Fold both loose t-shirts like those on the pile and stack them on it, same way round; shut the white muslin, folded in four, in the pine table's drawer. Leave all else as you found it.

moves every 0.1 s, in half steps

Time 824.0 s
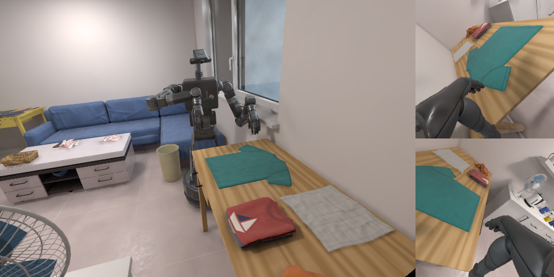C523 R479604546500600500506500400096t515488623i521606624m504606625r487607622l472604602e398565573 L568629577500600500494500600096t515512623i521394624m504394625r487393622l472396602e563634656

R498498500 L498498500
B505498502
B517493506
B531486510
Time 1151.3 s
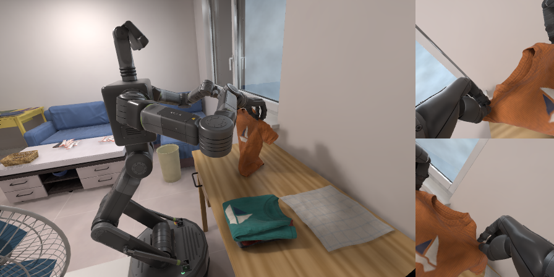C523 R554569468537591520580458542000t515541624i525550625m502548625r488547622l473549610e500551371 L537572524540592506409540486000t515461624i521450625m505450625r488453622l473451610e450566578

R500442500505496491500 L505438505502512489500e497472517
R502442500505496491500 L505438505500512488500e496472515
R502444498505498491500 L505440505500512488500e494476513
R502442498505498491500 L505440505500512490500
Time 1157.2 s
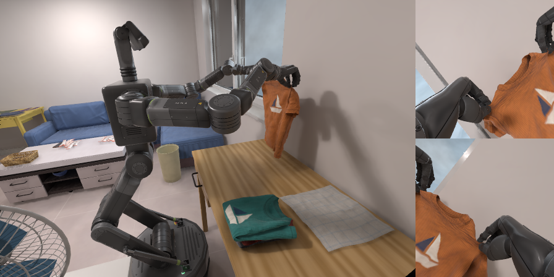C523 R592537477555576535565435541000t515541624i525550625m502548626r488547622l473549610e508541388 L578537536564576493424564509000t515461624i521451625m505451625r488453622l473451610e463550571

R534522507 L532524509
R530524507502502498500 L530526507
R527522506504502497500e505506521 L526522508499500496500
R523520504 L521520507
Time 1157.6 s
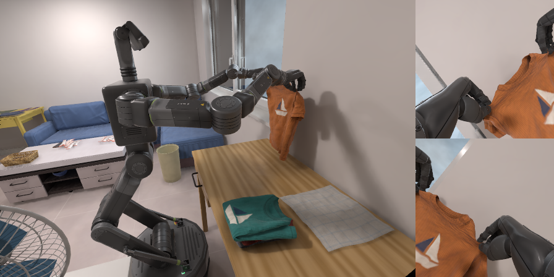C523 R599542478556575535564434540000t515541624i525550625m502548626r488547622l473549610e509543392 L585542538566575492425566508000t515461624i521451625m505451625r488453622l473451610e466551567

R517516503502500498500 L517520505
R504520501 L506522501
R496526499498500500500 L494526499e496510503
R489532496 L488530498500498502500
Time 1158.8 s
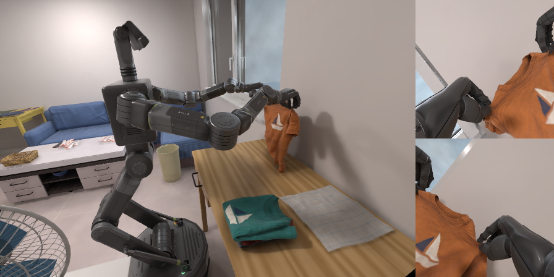C523 R594563477555577534565436541000t515541624i525550625m502548626r488547622l473549610e506556388 L580563537564577493424564508000t515461624i521451625m505451625r488453622l473451610e460564570

R462540490 L462538492501500504500
R458538491498498502500 L460540490
R456540489 L456538489
R451540488498500502500e481526473 L451540488500502502500
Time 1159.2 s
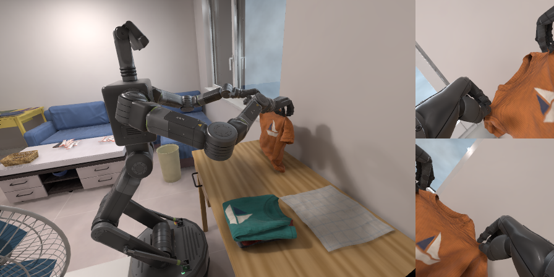C523 R586572475553578533566437542000t515541624i525550625m502548626r488547622l473549610e502562383 L572572535562578493422563508000t515461624i521451625m505451625r488453622l473451610e454571572

R449540486e479526471 L449540488
R447540486498500502500 L447540486500500502500
R447540486 L445540489501500504500e462526514
R447540488498500502500 L445540489e462522514
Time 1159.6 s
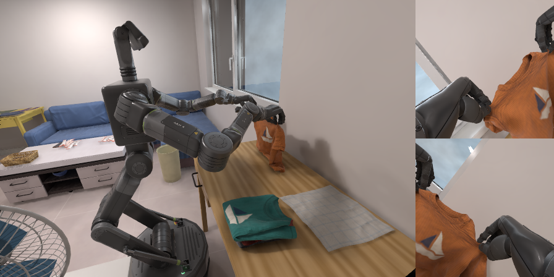C523 R576581472552579533567438542000t515541624i525550625m502548626r488547622l473549610e498568377 L561581532561579493422561508000t515461624i521451625m505451625r488453622l473451610e446578575

R447542486498500502500 L447542488501500504500e461524512
R447542488498500502500 L447544486
R449544486499500504500 L449544488501500504500
R449546488 L447546486
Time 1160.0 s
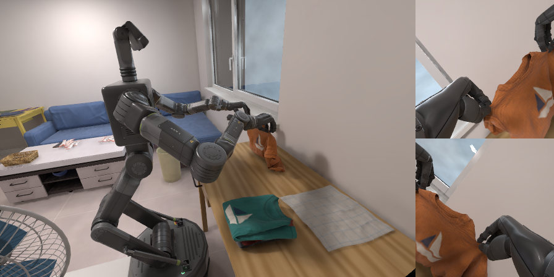C523 R565590470551580532568440542000t515541624i525550625m502548626r488547622l473549610e492574372 L551590530559580493420560508000t515461624i521451625m505451625r488453622l473451610e437583576

R449546486498500502500 L449544488501500504500
R447546488498500502500 L447546488
R449546488499500504500e474516480 L449544488501500504500
R449548486497500505500 L447548488
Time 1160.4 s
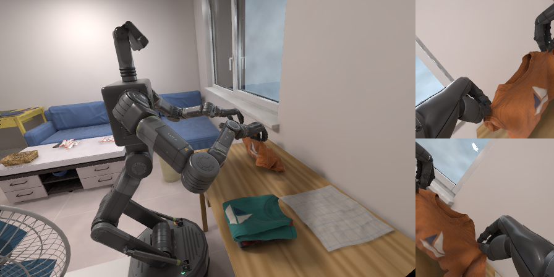C523 R555600467549581531569442543000t515541624i525550625m502548626r488547622l473549610e486579368 L540600527557582494419558508000t515461624i521451625m505451625r488453622l473451610e429589576

R449546486 L447546488501500504500
R447544488498500502500 L447544488501500504500
R447544488499500504500 L449542488503500504500
R449544488497500505500 L449544488501500504500
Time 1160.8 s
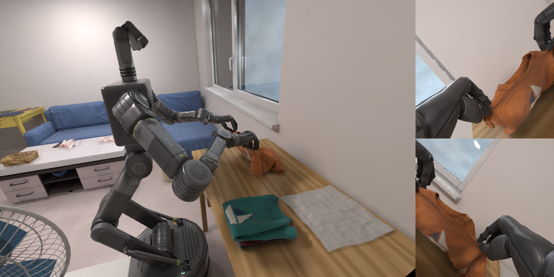C523 R545609465547583530571444543000t515541624i525550625m502548626r488547622l473549610e480584364 L530609525555583494417556509000t515461624i521451625m505451625r488453622l473451610e419593576

R449542486 L449544488501500504500e460510500
R449542486498500502500 L449542488501502504500e460508502
R449540488499498504500 L449540488501502506500e459510498
R451540488497498505500 L449540488e457512495
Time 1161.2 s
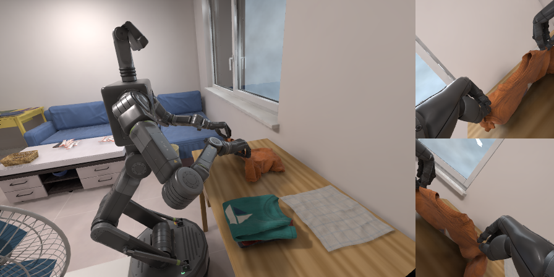C523 R534619462545584529572446545000t515541624i525550625m502548626r488547622l473549610e473587361 L520618522553585494416553509000t515461624i521451625m505451625r488453622l473451610e411596575

R451536488496500503500 L452536490501500504500e459510495
R451536488496500503500 L451536488501500504500e461508494
R454536489499500504500 L452536490501500504500
R456534489499500504500 L454534489501500504500
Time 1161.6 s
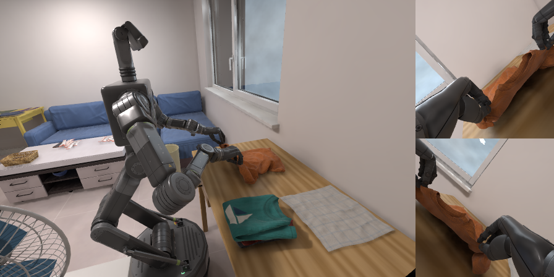C523 R524626460543586527573449546000t515541624i525550625m502548626r488547622l473549610e467590358 L510626520551586494414551509000t515461624i521451625m505451625r488453622l473451610e402598574

R456534489499500504500 L456532489501500506500
R458532489497500505500 L458532491
R460530490e480504491 L460530490501500504500
R460528490496500503500 L460530490501500504500
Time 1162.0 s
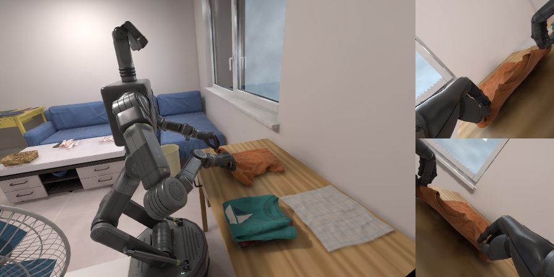C523 R515633457541587526574451546000t515542624i525550625m502548626r488547622l473549610e461592357 L501633518548588495413548510000t515461624i521450625m505451625r488453622l473451610e395599572

R462528490498500502500 L462526490501500504500
R464526490499500504500 L464526492501500504500
R466524491 L466524493501500504500
R468522493498500502500 L468522493501500504500
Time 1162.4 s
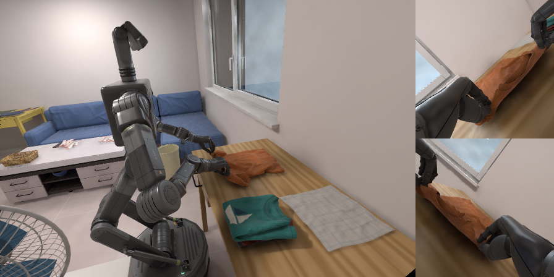C523 R508638455539588525575453547000t515542624i525550625m502548626r488547622l473549610e457593355 L493638516546589495412546510000t515461624i521450625m505451625r488453622l473451610e388600570

R470522493496500503500 L470520493501500504500
R472520492 L473518494
R477516494498500502500 L477516496501500504500
R487508496 L485510496
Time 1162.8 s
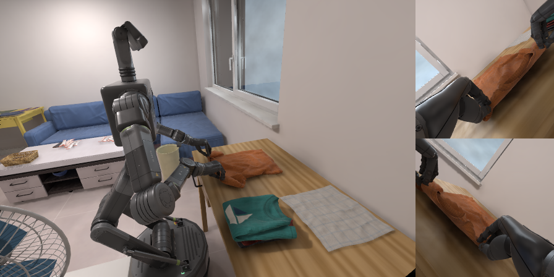C523 R502642454538589524576455548000t515542624i525550625m502548626r488547622l473549610e453594354 L487642514544590495411544510000t515461624i521450625m505451625r488453622l473451610e383600568

R496504499
hold
L502500502
hold
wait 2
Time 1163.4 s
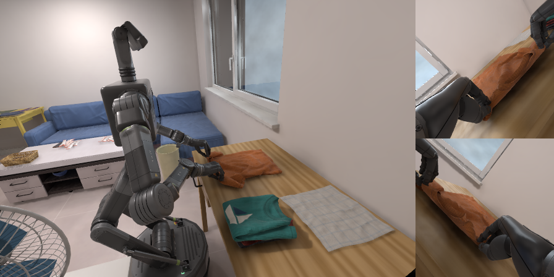C523 R501643454538589524576455548000t515542624i525550625m502548626r488547622l473549610e452594354 L486643514543590495411544510000t515461624i521450625m505451625r488453622l473451610e383600568

R502502500 L500504502
R500508498 L498508502e498496502
R497512496 L496512503e496498499
R495514497 L494514501e493500497
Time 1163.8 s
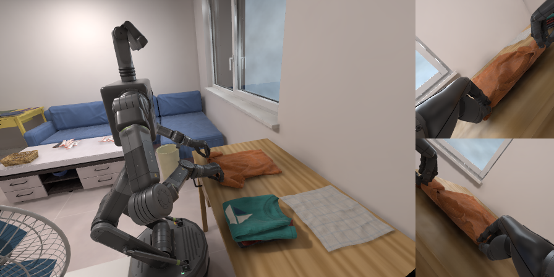C523 R500645453538589524576455547000t515542624i525550625m502548626r488547622l473549610e452594354 L485645514543590495411544510000t515461624i521450625m505451625r488453622l473451610e382600568

R495512497 L494514501
R498510498 L498510500
R500506498 L500506502
hold
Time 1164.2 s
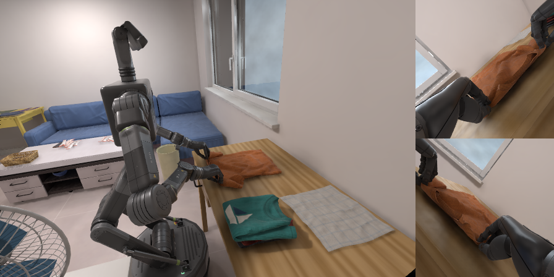C523 R499647453538589524576455548000t515542624i525550625m502548626r488547622l473549610e451595354 L485646514543590495411544510000t515461624i521450625m505451625r488453622l473451610e381600567

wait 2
R502500500t503525488i495487494m503493496r499502500l499502500 Lt503473488i498516493m500507496r500498500l499498500
Rt501509495i496497497m502503498r499506500l498509501 Lt502488495i499502499m499497499r499490501l498491501
Rt500491500i497512500m500517501r499516501l499516501 Lt500506500i500488500m499487500r500486500l499484501
Rt500484501i499514501m500518500r499518500l500515500 Lt500513500i500483500m500483500r500485500l500481500
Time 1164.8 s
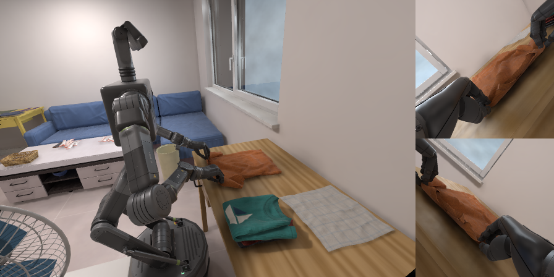C523 R500647453538589524576455548000t515542622i522555625m504553625r487553622l471557610e451595354 L484646514543590495411544510000t515461624i521447626m504447625r487445622l471443610e381600567

Rt500481502i498516500m500516500r501514500l501510499 Lt501516500i500483498m500484500r501490499l501489499
Rt500488501i499510500m501507499r501508499l501505499 Lt500511501i500489499m500491500r500492499l501495499
Rt500496500i499504499l501505499 Lt500504500i500496500m500497500r500495500l501497499
Lt500500501i500500501
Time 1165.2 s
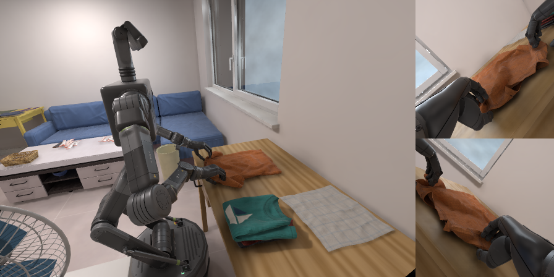C523 R500647453538589523576455548027t515527624i521569625m504568625r488568621l472568609e451594354 L484646514543590495411544510029t515475624i521431625m504432625r487433621l472431609e381600567

Rt500498501i500499500
Rl500501500 Li500501500r500499500
hold
R502500500
R502498500t500497500 L502498500
R500498500 L500498500t500500499
R498498498 L496498501
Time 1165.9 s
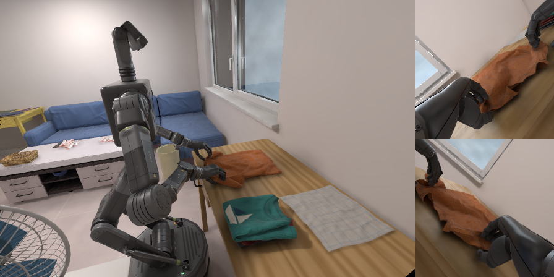C523 R499646453538590523576455548028t515525624i521568625m504568625r488568621l473570609e451594354 L484646514543590495411544510027t515474624i521432625m504432625r487431622l473429609e381600568

R493498497 L492496501
R493496495e503492493 L490496502
R493494495t500500501 L492494501
R493492495t500501500 L492494501
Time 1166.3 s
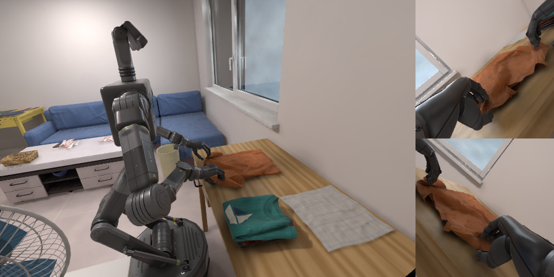C523 R498646452538589524576455548029t515524625i521568625m504568625r488568621l473570609e451593353 L482645514543590495411544510027t515474624i521432625m504432625r487431622l473429609e379599568

R491492495500498502500 L492492501
R493490493 L490488502
R493486493498496502500 L490484502500502502500
R493480493498494502500 L490482504
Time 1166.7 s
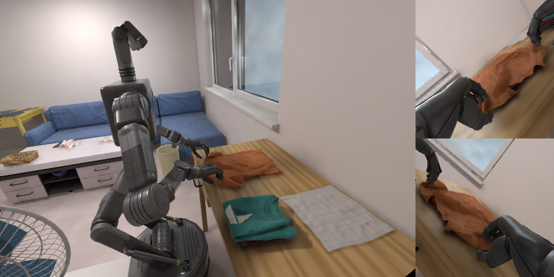C523 R496643450536590524575456549028t515525624i521568625m504568625r488568621l473570609e451591351 L480643515543590495410543510027t515474624i521432625m504432625r487431622l473429609e378597569

R495478493498494502500 L490480504501504504500
R497478492498494502500 L493478505501504504500
R497476494498494502500 L497476505501504504500
R501476494497494505500 L499476506501504504500
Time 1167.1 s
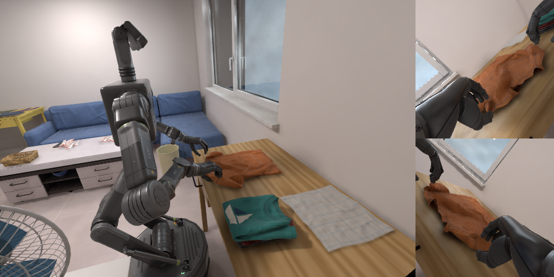C523 R494639449534591524574458553028t515525624i521568625m504568625r488568621l473570609e452587348 L478638516541591494410541513027t515474624i521432625m504432625r487431622l473429609e379593574

R505476493497494505500 L503476508501504504500
R511476494497494505500 L508476509501504504500
R515474495497494505500 L512472510501504506500
R522472497497494505500 L516472512501506508500
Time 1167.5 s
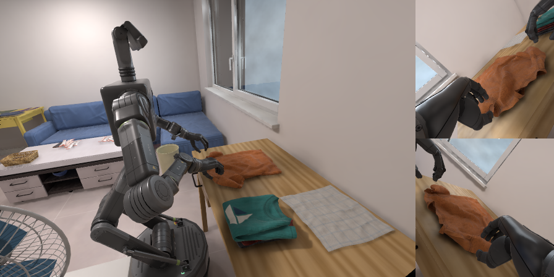C523 R496634448530593523573462557028t515525624i521568625m504568625r488568621l473570609e455582345 L479633517537593494409538516027t515474624i521432625m504432625r487431622l473429609e382590579

R524470498497494505500 L520472513501506508500
R530468499495494507500 L526470512501506508500
R532470499495494507500 L531468513501506508500
R538468498493492507500 L535466515501508508500
